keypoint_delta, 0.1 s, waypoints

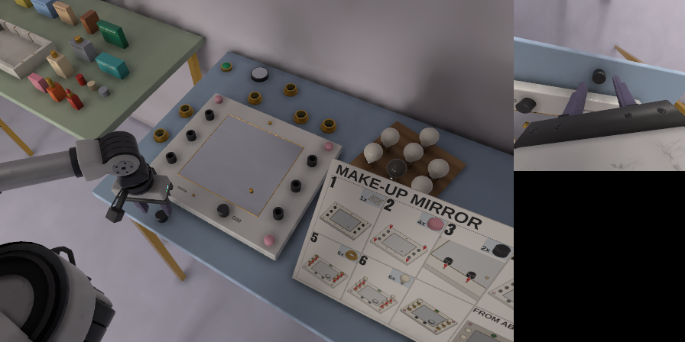R -279 737 389, 0 100 1, -99 0 13, 48. Base. Camera 787, -5 83 55, 100 6 0

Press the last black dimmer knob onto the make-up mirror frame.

R500510500 B500500500
